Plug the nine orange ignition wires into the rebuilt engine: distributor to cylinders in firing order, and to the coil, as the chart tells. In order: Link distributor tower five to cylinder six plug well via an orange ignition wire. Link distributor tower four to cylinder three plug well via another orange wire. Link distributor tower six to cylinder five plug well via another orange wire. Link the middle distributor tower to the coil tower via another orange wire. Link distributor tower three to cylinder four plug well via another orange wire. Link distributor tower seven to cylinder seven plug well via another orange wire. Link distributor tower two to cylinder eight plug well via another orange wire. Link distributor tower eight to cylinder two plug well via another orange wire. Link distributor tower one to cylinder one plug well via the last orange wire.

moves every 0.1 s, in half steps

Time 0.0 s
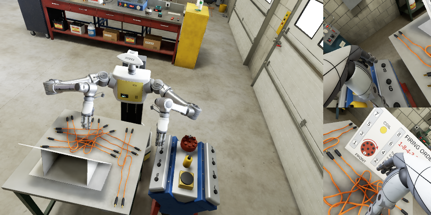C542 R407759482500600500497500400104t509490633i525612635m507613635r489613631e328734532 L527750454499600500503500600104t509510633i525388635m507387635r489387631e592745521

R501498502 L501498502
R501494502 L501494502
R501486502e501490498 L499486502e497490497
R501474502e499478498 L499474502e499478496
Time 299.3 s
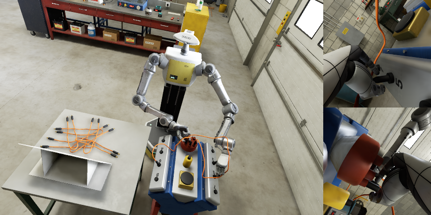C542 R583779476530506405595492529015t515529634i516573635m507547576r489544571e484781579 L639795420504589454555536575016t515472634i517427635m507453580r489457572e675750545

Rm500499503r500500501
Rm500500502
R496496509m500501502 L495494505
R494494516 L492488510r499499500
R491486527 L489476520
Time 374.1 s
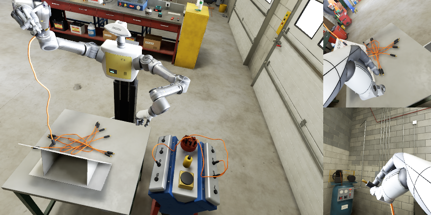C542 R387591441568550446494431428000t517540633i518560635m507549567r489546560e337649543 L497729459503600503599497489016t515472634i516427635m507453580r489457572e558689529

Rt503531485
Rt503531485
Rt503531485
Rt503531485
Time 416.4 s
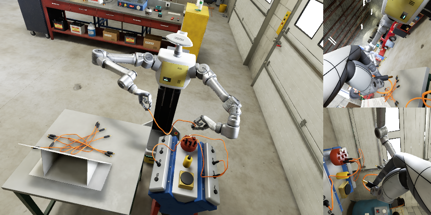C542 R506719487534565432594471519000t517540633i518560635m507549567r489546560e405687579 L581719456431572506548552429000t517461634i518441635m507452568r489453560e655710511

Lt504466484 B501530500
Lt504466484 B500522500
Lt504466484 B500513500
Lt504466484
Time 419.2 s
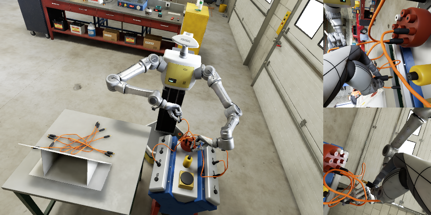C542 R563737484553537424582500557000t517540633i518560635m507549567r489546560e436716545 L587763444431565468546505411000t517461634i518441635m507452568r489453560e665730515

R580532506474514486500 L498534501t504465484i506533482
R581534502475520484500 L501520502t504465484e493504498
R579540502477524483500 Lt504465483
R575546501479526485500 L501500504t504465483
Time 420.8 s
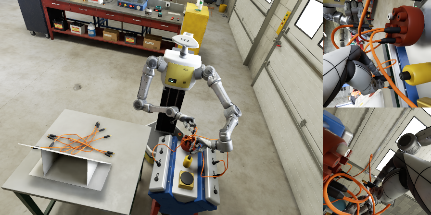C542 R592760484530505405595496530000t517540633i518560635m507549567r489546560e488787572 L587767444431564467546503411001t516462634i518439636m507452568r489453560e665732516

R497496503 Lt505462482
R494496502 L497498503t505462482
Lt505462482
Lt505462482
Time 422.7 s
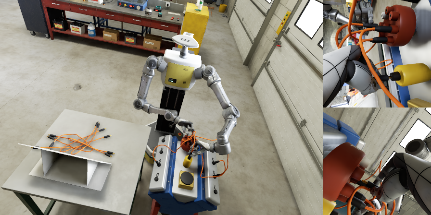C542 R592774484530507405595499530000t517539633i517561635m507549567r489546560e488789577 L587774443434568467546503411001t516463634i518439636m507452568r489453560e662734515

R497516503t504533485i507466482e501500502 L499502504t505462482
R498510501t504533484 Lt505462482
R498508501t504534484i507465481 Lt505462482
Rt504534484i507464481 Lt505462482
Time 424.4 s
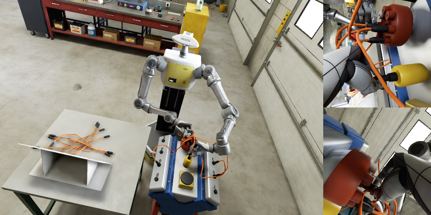C542 R591779484530506405595499530001t517538634i517562636m507549567r489546560e489790579 L587776443434567467546502411001t516463635i517439636m507452568r489453560e661735515

R498522499t505536483 L499522502t505462482
R498520499t505536483 L499520502t505462482
R498516499t505537482i508462479 L499516502t505462482
R498512499t505537482 L499512502t505462482
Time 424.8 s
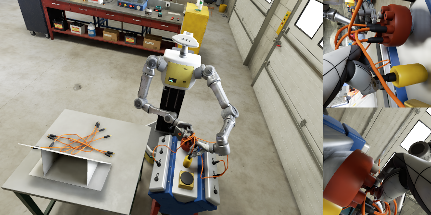C542 R592780484530506405595499530001t516538634i517561636m507549567r489546560e489790580 L587777443434567467546502411001t516463635i517439636m507452568r489453560e661735515

R498506499t505537482 L499508502t505462482
R498502499t505537482 L499502502t505462482
R498496499t505537482 L497496503t505462482
R498494499t505537482 L497496503t505462482
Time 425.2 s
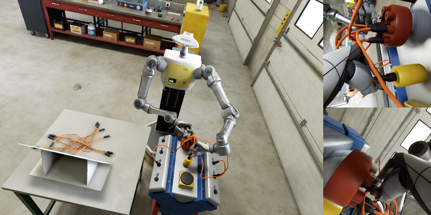C542 R591779484530508405596499530001t517538634i517562636m507549567r489546560e488790579 L587777443434568467546502411001t516463634i518439636m507452568r489453560e661735515

Rt505537482 Lt505462482
Rt505537482 Lt505462482i507537480
Rt505537483 Lt505462482
Rt505536483 Lt505464484i507535481
Rt504531487i507467483m500500502r500500501 Lt502482494i503518493
Rt501514495i503485493r500498505 Lt500500499i500500499
Rt499496499i500505498m500497508r500499507 Lt500501500i500499500
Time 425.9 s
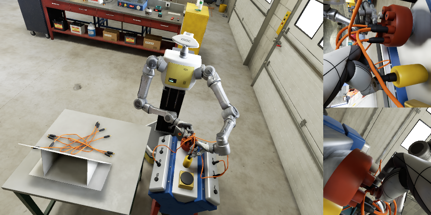C542 R591779484530508405596499530001t516538634i517562636m507549569r489546561e488790579 L587777443434568468546503411003t516464635i518438636m507452568r489453560e662735515

Rt498490500i499511499m500499506r500498509
Rt498489500i498511499m500499505r500499507 L499496502i500499500
Rt498490501m500500502 Lt500500499
Rt499494500i500502500m499500502 Lt499504499i499495499m500500501r500501501
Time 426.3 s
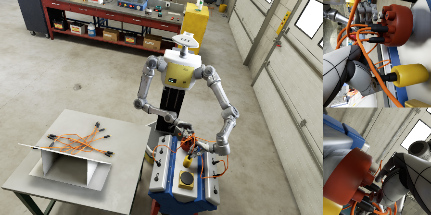C542 R591779484530508405596499530017t515527634i516574635m507547576r489544571e488789579 L587776443434568468546503411006t516466634i518436636m507452568r489453560e662735515

Rt500499500i500499501m499500502 Lt499507499i499492499m500501505r500502505
Rt500502500m500500502 Lt499507500i499491500m500501504r500503507
Rm500500502 Lt499503500m499501508r500503507
Rt500502500m500500502 Li499498500m499500505r500501507
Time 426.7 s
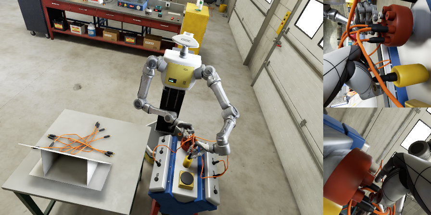C542 R591779484530508405596499530016t515527634i516573636m507546578r489544571e488789579 L587776443434568468546503411016t515472634i517428636m507453573r489456567e662735515

Rm500500502 Lm500499504r500500507
Rm500501502 Lm500500502r500500506
Lm500500502r500500504
Lm500500502
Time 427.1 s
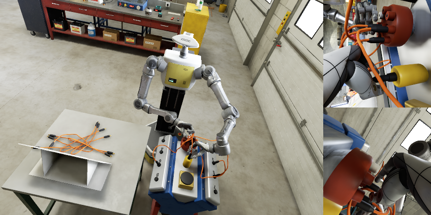C542 R591779484530508405596499530016t515528634i516573636m507547580r489544571e488789579 L587776443434568468546503411016t515472634i516427635m507453578r489457574e662735515

Lm500500502
R496498509 L502498506m500500502r500499500
R494494516 L508496508
R491486527 L520488513r500499499
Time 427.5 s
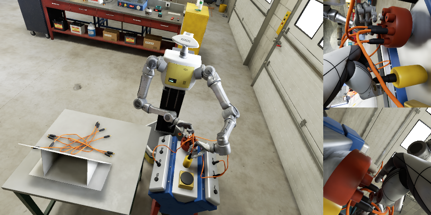C542 R591778485530508405596499530016t515528634i516573636m507547580r489544571e488790580 L589776444434568468546503411016t515472634i516427635m507453580r489456574e663735516

R489478536 L529480517r500500498
R485468539499502502500 L534466518498500499500e536480511
R479458532495504505500 L534452518495498495500
R472460518488508511500 L532440512489494490500
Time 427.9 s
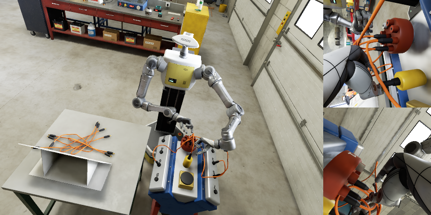C542 R587772492528507404596503528016t515528634i516573636m507547580r489544571e485790583 L596769447436568465547499412016t515472634i516427635m507453580r489456572e671732519

R462472504484514519500 L531438507484490486500
R455482495481518523500e505506519 L530438503480486480500
R452486492478520526500e508508523 L529440501478484479500
R452488492478520526500e507508519 L531438498476486479500
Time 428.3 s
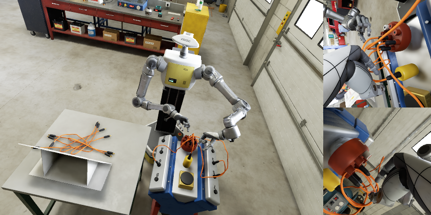C542 R578768490515496401596522514016t515528634i516573636m507547580r489544571e484791587 L603756447451570449555479419016t515472634i516427635m507453580r489456572e681724524

R452488490478520526500e502506516 L532436498479488483500
R443486488481518522500e488500511 L538430494486492487500
R432484485486514516500 L544422493494496493500
R419480482492508508500 L547416492497498497500
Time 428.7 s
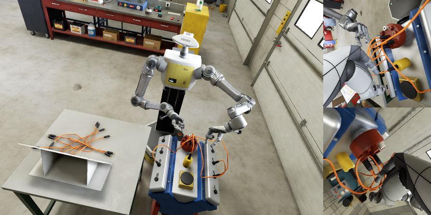C542 R567765488507486401593536501016t515528634i516573636m507547580r489544571e480791589 L611744445459569441557469424016t515472634i516427635m507453580r489456572e687714526

R408476479497504503500 L547414492
R401474478 L547416492
R399474477 L547418492502500499500
R401472476 L542428493506496498500e496460493
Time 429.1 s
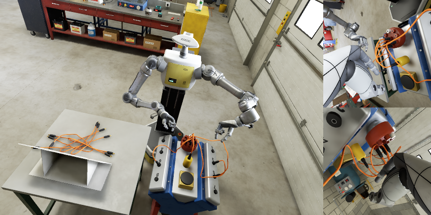C542 R545759481505485401593537500016t515528634i516573636m507547580r489544571e462783587 L623724443460570441557468424016t515472634i516427635m507453580r489456572e689706527

R403472478 L529446499510490499500e493460489
R417472482504500499500 L515466502516484498500e491472490
R436470486511500495500 L503482505522480496500
R466466490520500491500 L498492507526478495500
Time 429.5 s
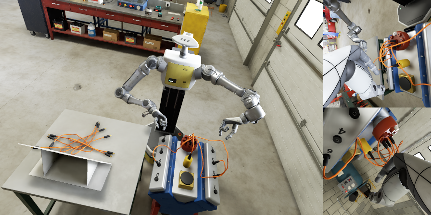C542 R530754478505489401593536501016t515528634i516573636m507547580r489544571e445772585 L626719443466576445564476427016t515472634i516427635m507453580r489456572e688699526

R492464494528498487500 L498498509526476495500
R510464497531498486500 L498498509526476495500
R515462500536498487500e482446439 L498496509524476496500
R515462502538500486500e486442438 L498496509523476494500
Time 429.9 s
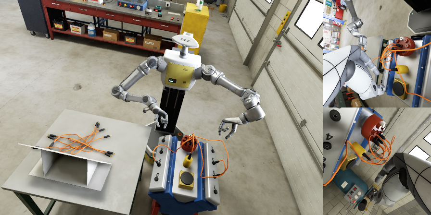C542 R531747476507514401597524510016t515528634i516573636m507547580r489544571e440761574 L626719445478587457577488437016t515472634i516427635m507453580r489456572e686697524

R515462502538500488500e485436436 L498494509523476494500
R514464498536500489500 L498494507523476494500
R514464496537500490500 L498498507523476494500
R515462496539502490500 L498496507523474494500
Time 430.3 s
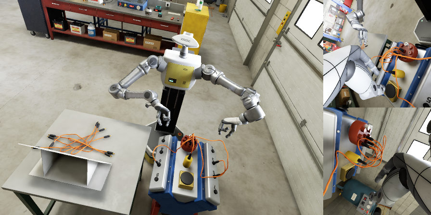C542 R535741476508538408598514514016t515528634i516573636m507547580r489544571e438748561 L626719446488595470586494450016t515472634i516427635m507453580r489456572e684694522

R516460498539504492500 L498498509521474494500
R516462498537506492500 L498496509521474494500
R514462498538506494500 L498496509521474494500
R515464496538508494500 L498496507521474494500
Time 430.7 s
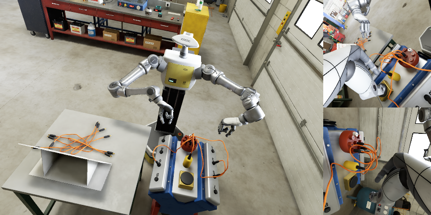C542 R538735475506562422599506512016t515528634i516573636m507547580r489544571e439735550 L626719448497599484594498467016t515472634i516427635m507453580r489456572e683693521

R515462496538508496500 L498498507521474494500
R515464496536510497500 L498498507521474494500
R517464495537512499500 L500498508519474493500
R520468497535516499500 L500496508515480494500
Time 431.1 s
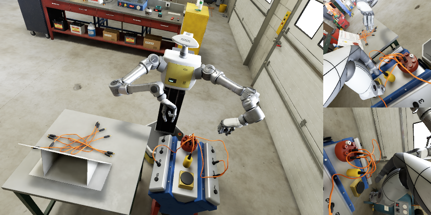C542 R541729475502580440600502505016t515528634i516573636m507547580r489544571e444722539 L626719449502600499599497484016t515472634i516427635m507453580r489456572e681691520

R522472496535518499500 L500496506512486497500
R526480495533520500500 L497498505508492498500
R531484494531522500500
R524490498521516501500
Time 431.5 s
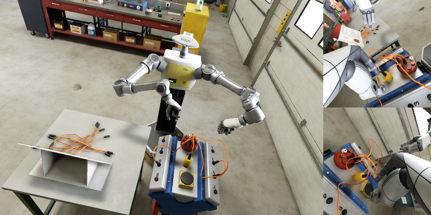C542 R547726474494592461600503491016t515528634i516573636m507547580r489544571e453714530 L626719450503600504599497489016t515472634i516427635m507453580r489456572e681691519

R511494501509508502500 L499496502498500501500
R501496504502502499500
L497496505
hold
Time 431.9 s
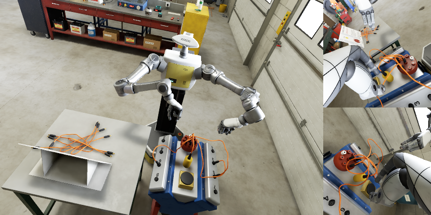C542 R548725475493593463599503489016t515528634i516573636m507547580r489544571e455712528 L626719450503600503599497489016t515472634i516427635m507453580r489456572e681691519

hold
R498500501
hold
hold
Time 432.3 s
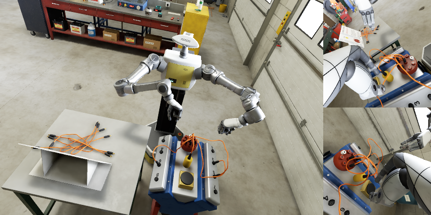C542 R548725474493593463599503489016t515528634i516573636m507547580r489544571e455713529 L627719450503600503599497489016t515472634i516427635m507453580r489456572e681691520

R501498502502502499500
R512496499511512501500
R526494495519522501500
R533492493521528501500
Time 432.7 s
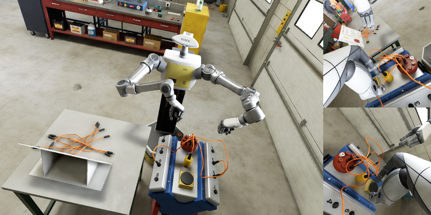C542 R551725474489596473598505479016t515528634i516573636m507547580r489544571e459711526 L626719450503600503599497489016t515472634i516427635m507453580r489456572e681691520

R534492495521532501500
R534490495519534501500
R532490496516534500500
R530492496514534498500
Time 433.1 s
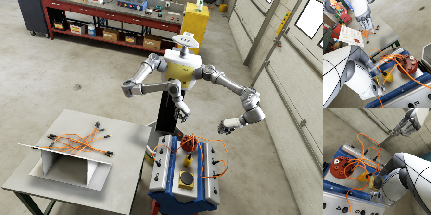C542 R558724473484598490590510457016t515528634i516573636m507547580r489544571e469706521 L627719450503600503599497489016t515472634i516427635m507453580r489456572e681691520

R530492496510536497500
R532492498507536496500
R530492496507536496500
R531492498507536494500
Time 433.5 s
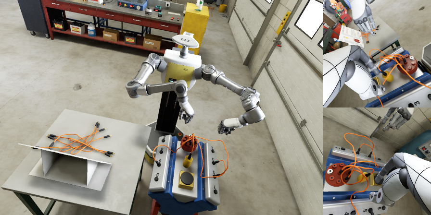C542 R565723472485599501576512436016t515528634i516573636m507547580r489544571e477704518 L627719450503600503599497489016t515472634i516427635m507453580r489456572e681691519

R531492498504538493500
R531492498502538493500
R529494499502538491500
R529494499501536489500
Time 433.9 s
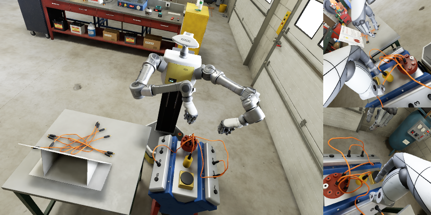C542 R572722471492599507556511418016t515528634i516573636m507547580r489544571e484703516 L627719450503600503599497489016t515472634i516427635m507453580r489456572e681691519

R529492499499536490500
R529492499499536488500
R529492499497536488500
R527492499496536486500
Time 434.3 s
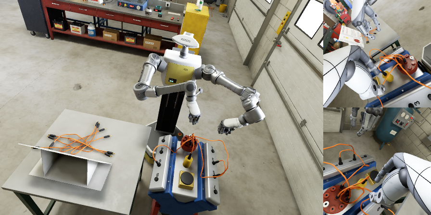C542 R579720470502600508534506406016t515528634i516573636m507547580r489544571e490704515 L627719450503600503599497489016t515472634i516427635m507453580r489456572e681691519

R527492501496534485500
R527494501496532485500
R525494502496532485500
R519496501497524488500
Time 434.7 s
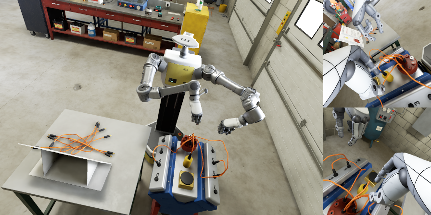C542 R585719470515599504511502401016t515528634i516573636m507547580r489544571e496707514 L627719450503600503599497489016t515472634i516427635m507453580r489456572e681691519

R513496503498516492500
hold
hold
hold
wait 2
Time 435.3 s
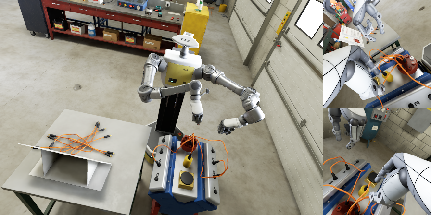C542 R587719470517599502506501400016t515528634i516573636m507547580r489544571e498707514 L627719450503600503599497489016t515472634i516427635m507453580r489456572e681691519

R499498504
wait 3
B501498499
B504492494
B507483488
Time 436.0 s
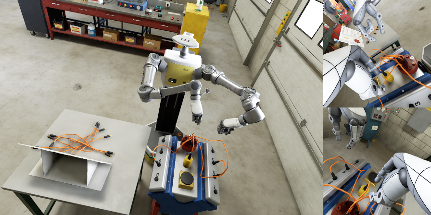C542 R585719470516599502506501400016t515528634i516573636m507547580r489544571e496707514 L625719449503600503599498488016t515472634i516427635m507453580r489456572e679691518

B511473481
B515464475
B519456470
B521449465
